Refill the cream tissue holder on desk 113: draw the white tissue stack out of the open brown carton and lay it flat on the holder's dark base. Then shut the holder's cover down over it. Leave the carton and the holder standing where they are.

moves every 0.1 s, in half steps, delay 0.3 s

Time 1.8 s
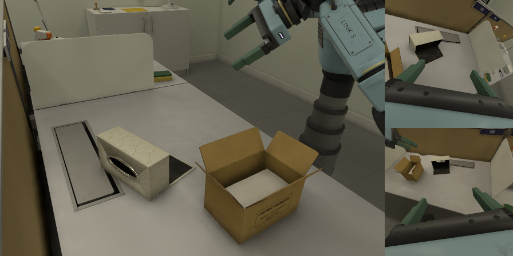C530 R550534526445556438420486558110e598547618 L526548421424563516491465593110e605561369

hold
R500506500 L500504500
R500518500e500518500 L500518500e500518500
R500534500e500534500 L500534500e500534500
R500546500e502544500 L500548500e502546500
R500550500e502548500 L500550500e504550502
R500546500e502546500 L500546500e502546502
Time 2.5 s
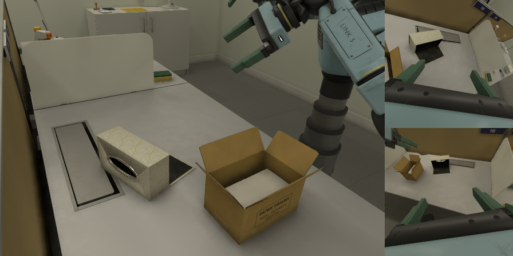C530 R550537526445556438420486558110e598549618 L526551421424563516491465593110e605563369

R500540500e500540500 L500540500e500540500
R500540500e500538500 L500540500e500538500
R500536500e500536500 L500536500e498536498
R500526500e494530498 L500526500e492530498
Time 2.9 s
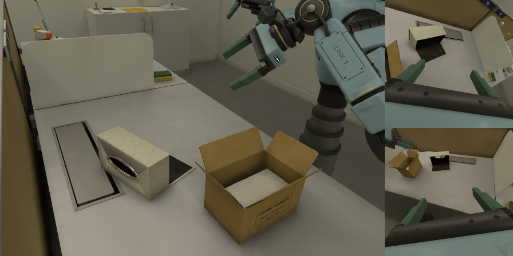C530 R550547526445556438420486558110e598559618 L526561421424563516491465593110e606573370

hold
hold
hold
hold
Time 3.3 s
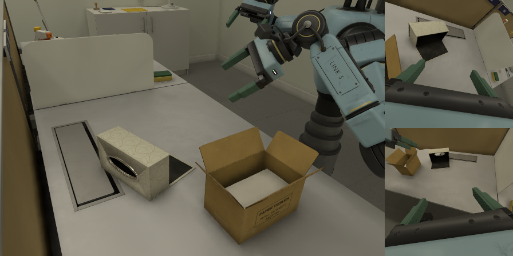C530 R550554526445556438420486558110e598567618 L526568421424563516491465593110e605581369

hold
L508502470498496492495
L517502439495490484489
L522506419493486480500
L525510409493484478492
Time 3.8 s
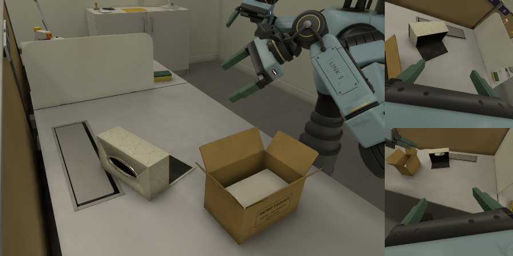C530 R550554526445556438420486558110e598567618 L526568421424563516491465593110e605581369

L527518405491482474500e522490493
L527524407492480472492e535470484
L527532411490478469500e545460478
L527542415488476469497e541458482
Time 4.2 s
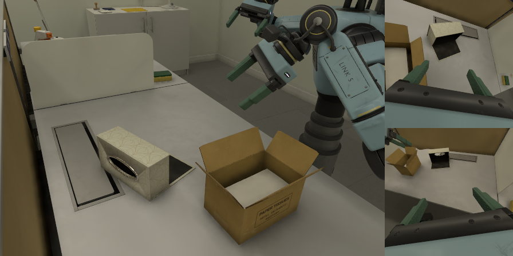C530 R550554526445556438420486558110e598567618 L531569405433574507478471593091e607583369

L524548423488476471500e529472490
L521550435487478473500
L516544455489484479500
L510534470493488486500
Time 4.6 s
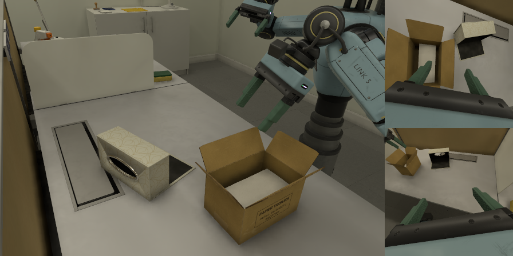C530 R550554526445556438420486558110e598567618 L537576385451587492458485590080e616576366

L505518484496492492500
L502506496
hold
hold
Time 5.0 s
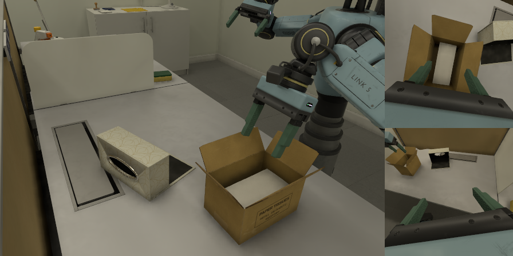C530 R550554526445556438420486558110e598567618 L541585374467593480446499584080e618574365

hold
L498530498507500488500
L498562498513500479500
L498580496515500477500
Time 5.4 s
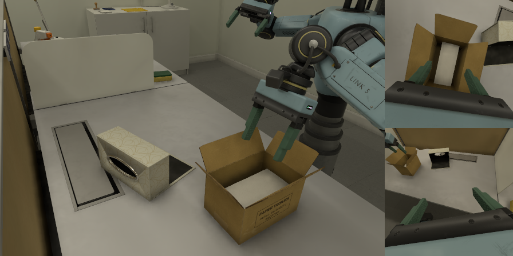C530 R550554526445556438420486558110e598567618 L541586374469593479444500583080e618574365

L500586498513500481500
L500582498507500488500
L500574498502500496500
L502562500e516506503
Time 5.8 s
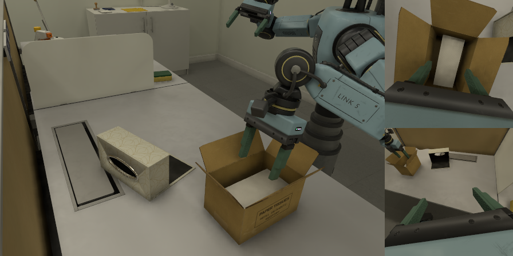C530 R550554526445556438420486558110e598567618 L541599373482598488445500583080e618573365

L502552500
L500544500
L500538500e506516504
L500522500e504514504
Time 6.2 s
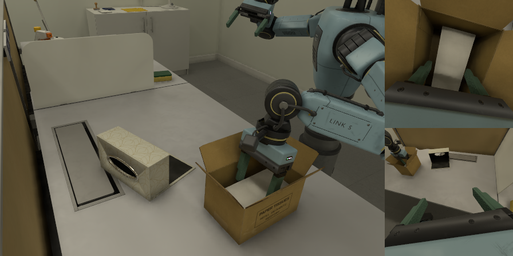C530 R550554526445556438420486558110e598567618 L541615373486599490445500583080e620575366

R500500500
hold
L500500500500500500482
hold
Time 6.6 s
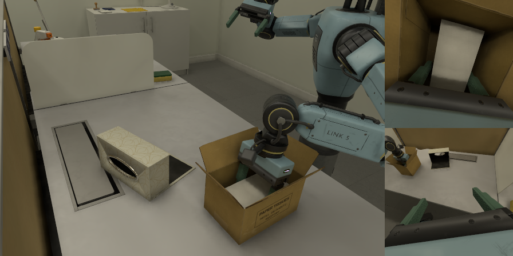C530 R550554526445556438420486558110e598567618 L541621373486598490445500583080e621577366

hold
hold
hold
hold
L500478500
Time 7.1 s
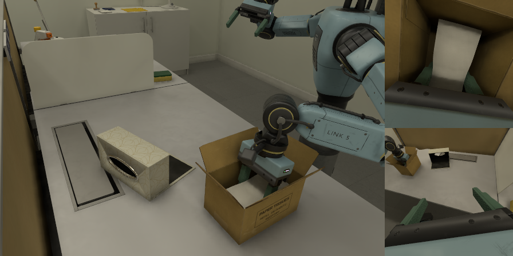C530 R550554526445556438420486558110e598567618 L541621373486598490445500583064e621577366

L500454500
L500436500
L500426500
L498414500
L498404502
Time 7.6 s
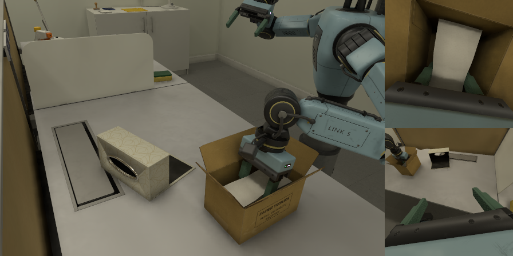C530 R550554526445556438420486558110e598567618 L541616373486598490445500583063e620577366

L498402502
L494402506500502500500
L481406519496508502500e454448494
L468414532492516504500e456436494
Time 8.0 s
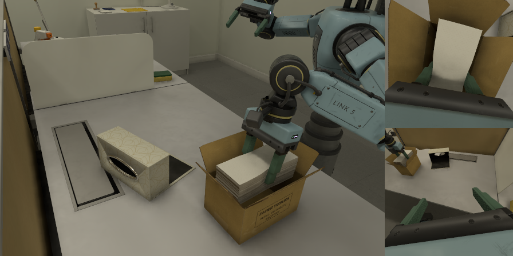C530 R550554526445556438420486558110e598567618 L541598373485598490445500583063e616573365

L462444542488524505500e462448498
L462476542484528507500
L462492542480530507500
L464496542480532507500
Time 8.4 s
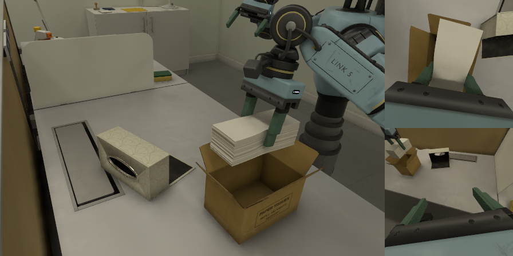C530 R550554526445556438420486558110e598567618 L537578377483598488450502587063e606563364

L464498542480532507500
L464498540481530509500
L462498540481530509500
L462498540480532507500
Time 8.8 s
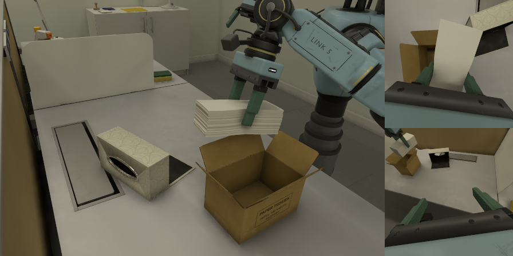C530 R550554526445556438420486558110e598567618 L528574386475595479470513595063e600556365

L462502542480532505500
L460506542480530503500
L460510540478530501500
L458512540478530501500
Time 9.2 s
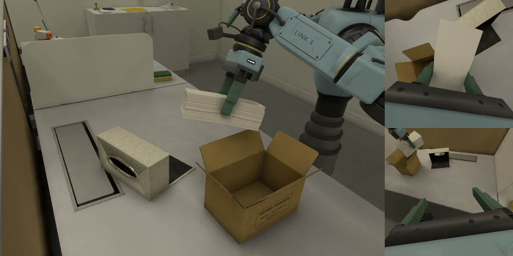C530 R550554526445556438420486558110e598567618 L520574395464589472492526596063e594551366

L456516542478530499500e463464520
L456518540478530497500e461456526
L456518540478530497500
L456526540480530497500
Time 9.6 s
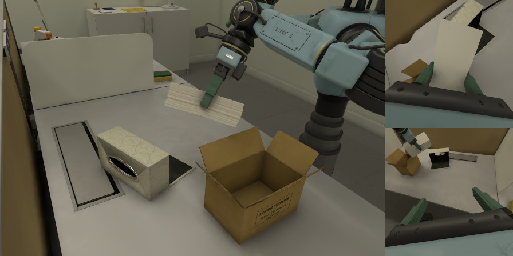C530 R550554526445556438420486558110e598567618 L511576403456584467513542590063e586545370

L456550536482528495500e460468532
L458572530486526491500e460466536
L467586520493522490500e464464538
L477590511497516490500e466470538
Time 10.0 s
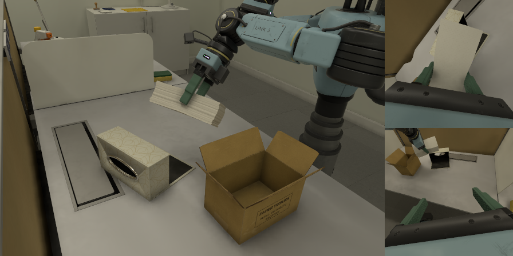C530 R550554526445556438420486558110e598567618 L501580412451579464533555576063e577536376

L484574505500510492500e472478533
L490554503502506494500e479486525
L496528502e489492513
L500508500500502500500
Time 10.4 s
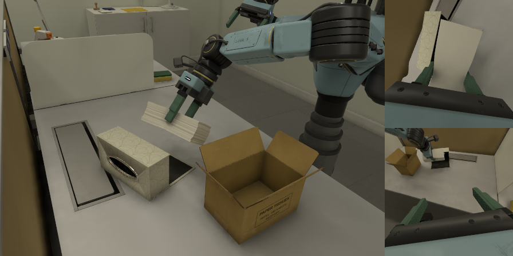C530 R550554526445556438420486558110e598567618 L493598417451580466549558565063e568529384

L500500500
hold
hold
hold
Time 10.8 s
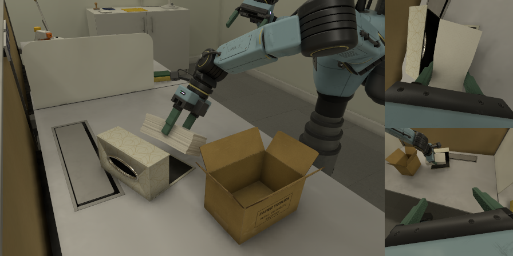C530 R550554526445556438420486558110e598567618 L492605417452582468553556564063e565527388

L486512499502500498500
L470526498506498494500e479498523
L462532498506498494500e472494533
L466530498506500496500e474492535
L476528497e481494527
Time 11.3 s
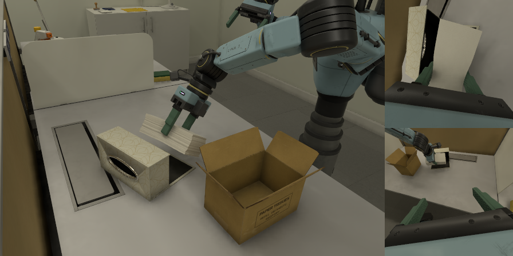C530 R550554526445556438420486558110e598567618 L490606417452582469553555564063e564527389

L486524495502500498500e485500519
L494522498
L498518498500500500518
hold
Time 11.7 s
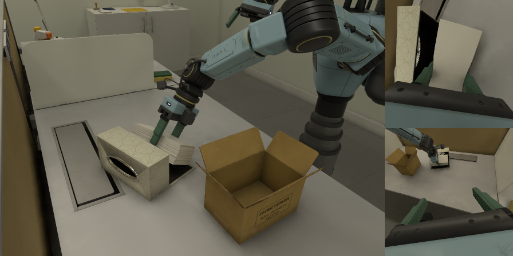C530 R550554526445556438420486558110e598567618 L483613417455585472554551567063e559526396

L500502500
hold
L498502498502500500500
L495502490504494502500
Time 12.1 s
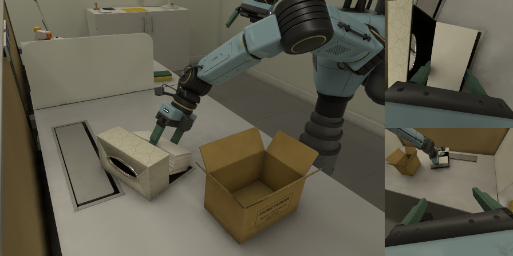C530 R550554526445556438420486558110e598567618 L483617416456585472555550567081e557527397

L493502482506488504500
L493502482506490504500
L493500486504492502500e500496502
L496500492e495488512
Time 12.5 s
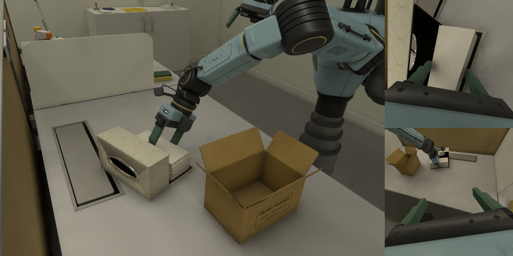C530 R550554526445556438420486558110e598567618 L482617415455585473553550569081e557527397

Le495488512
hold
hold
hold
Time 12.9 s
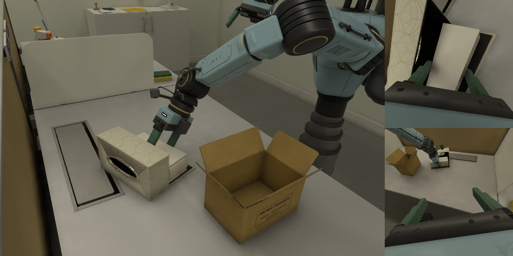C530 R550554526445556438420486558110e598567618 L481617412456585473548548573081e557527397

L514474509
L527444515498500500490
L533422516492498502476
L528418509484498503460
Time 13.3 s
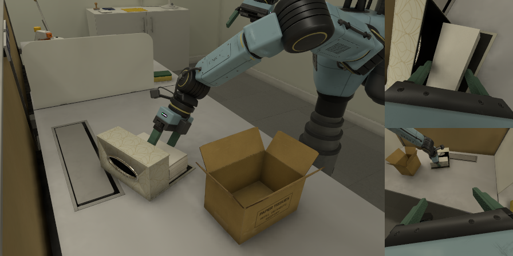C530 R550554526445556438420486558110e598567618 L481617412456585472548549573081e557526398

L506430492474498505470
L481446473468496506464
L458464458468496506500
L447478449468498504481
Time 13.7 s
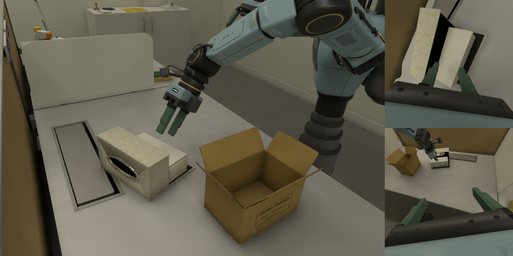C530 R550554526445556438420486558110e598567618 L487601415454582465546555569040e562517396

L445494445472498505500
L449506449480498505500
L462518460490500503500
L477522473
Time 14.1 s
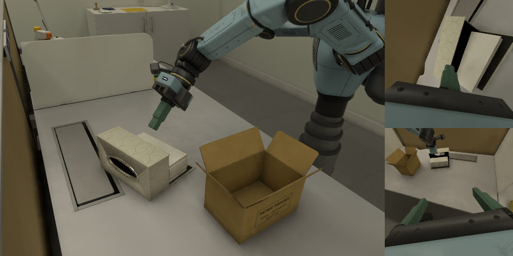C530 R550554526445556438420486558110e598567618 L478593405452569446542572555000e559514404

L489516487
hold
hold
hold
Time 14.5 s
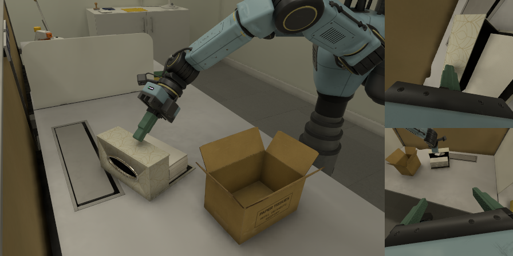C530 R550554526445556438420486558110e598567618 L471597398452564441541576550000e554518407

L500500500
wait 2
L500508498498500500500
L500514498
L500516500
L502512502
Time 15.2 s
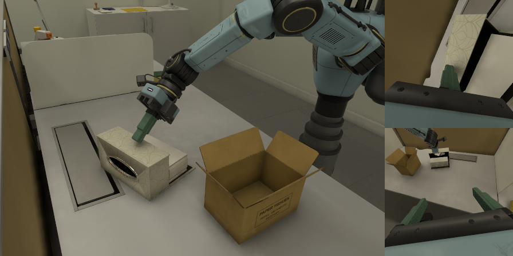C530 R550554526445556438420486558110e598567618 L471597398451564441541576550000e554519407

L504510504
L508510508
L515508515
L521508523e505504488
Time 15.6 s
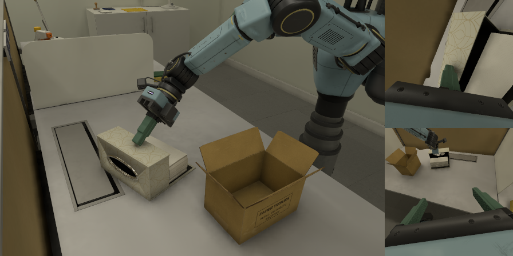C530 R550554526445556438420486558110e598567618 L471599397451563440540577549000e553520408

L527510527e505510482
L528512530e505506488
L528516532
L528518530
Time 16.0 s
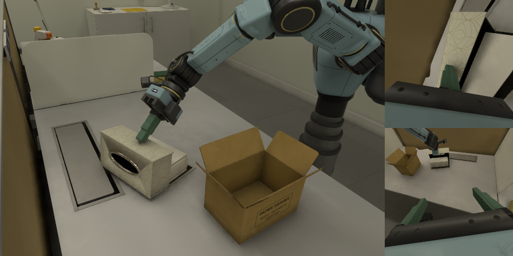C530 R550554526445556438420486558110e598567618 L473599401451563440540578548000e553519408

L526522529
L527526527
L527528527e494514498
L525528525e492524492
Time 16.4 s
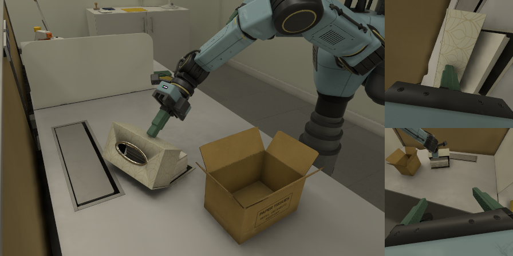C530 R550554526445556438420486558110e598567618 L479599408450563440540578549000e554519407

L525528525e492520498
L527530527
L525530527
L521530523
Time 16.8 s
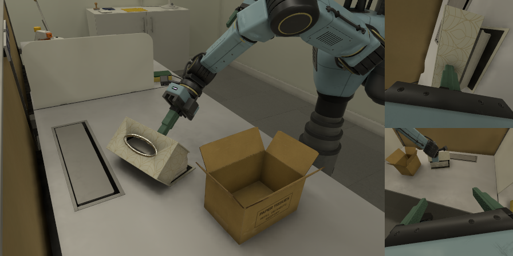C530 R550554526445556438420486558110e598567618 L485603414451563440540577549000e553521408

L519530521
L517530519
L513528515
L511526513500500498500
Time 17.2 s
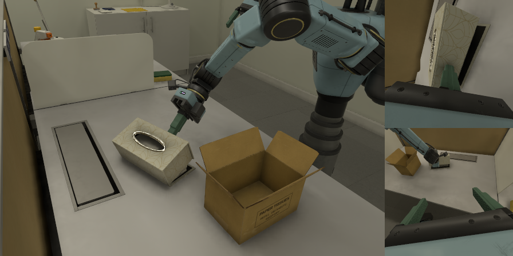C530 R550554526445556438420486558110e598567618 L490609420451563440540577549000e550523411

L509522511
L506516506
L504510504
hold
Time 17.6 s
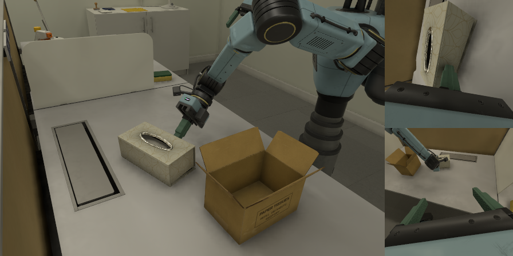C530 R550554526445556438420486558110e598567618 L493615424451564440541577549000e548526414

hold
hold
L519488521500500500510e503506486
L536474544500500500538e502502492
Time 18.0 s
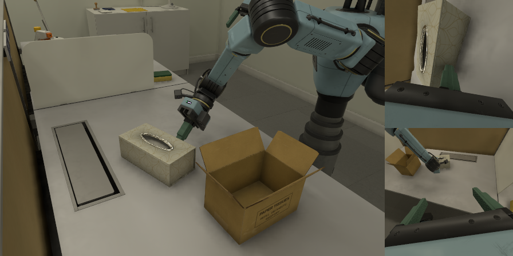C530 R550554526445556438420486558110e598567618 L494617425451564440541577549000e547527415

L543454552e504482506
L541438552500500500540
L539428548500498500540
L538426542500498500540e514464505
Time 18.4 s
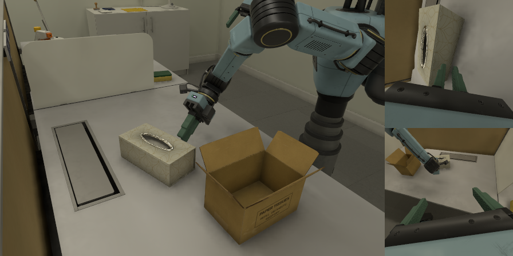C530 R550554526445556438420486558110e598567618 L499614431451564441541577549023e547528414

L530426536500500500540e516468497
L523430527500500500536e516468499
L515440519
L509458513
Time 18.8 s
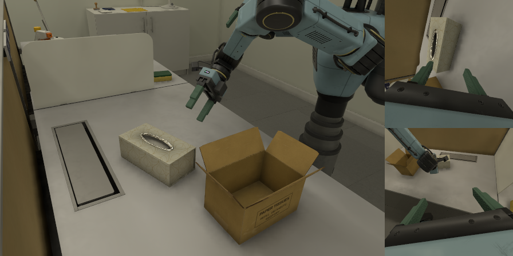C530 R550554526445556438420486558110e598567618 L507598441451564441541577550081e549520416

L504478506
hold
L500500500
hold
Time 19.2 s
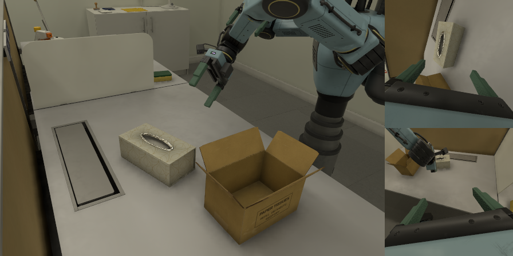C530 R550554526445556438420486558110e598567618 L510586445451564441541577549110e553513416

hold
hold
hold
hold
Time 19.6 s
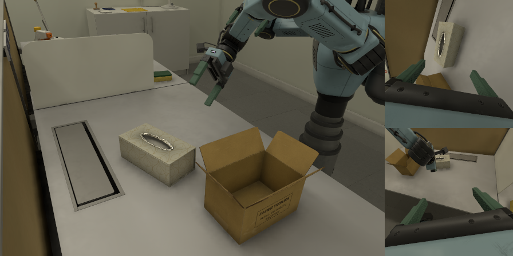C530 R550554526445556438420486558110e598567618 L510586445451564441541577549110e553513416

hold
hold
hold
hold
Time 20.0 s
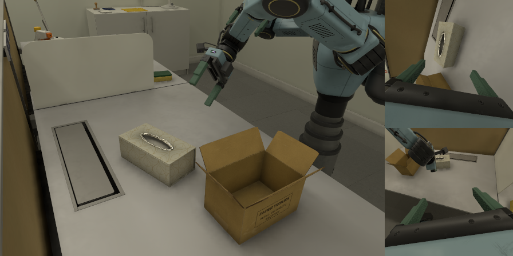C530 R550554526445556438420486558110e598567618 L510586445451564441541577549110e553513416

done
